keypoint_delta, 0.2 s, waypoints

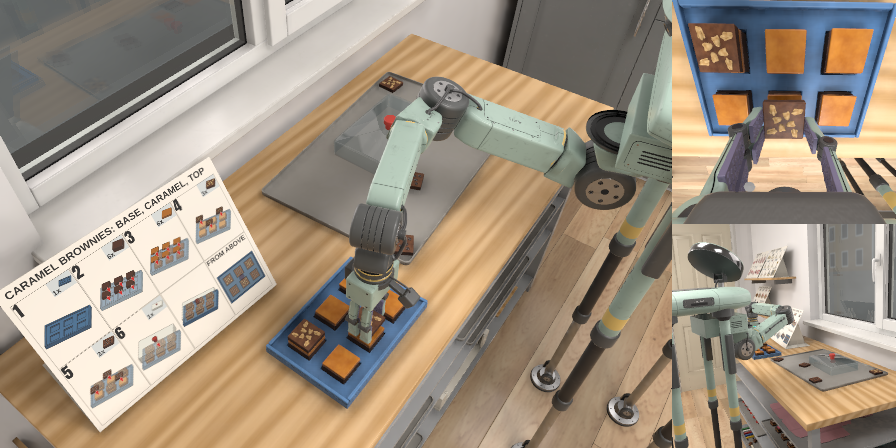R 59 908 592, 0 100 0, 60 0 80, 49. Base. Camera 989, 0 74 67, 100 0 0

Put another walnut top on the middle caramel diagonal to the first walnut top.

R502510500500499504496500496
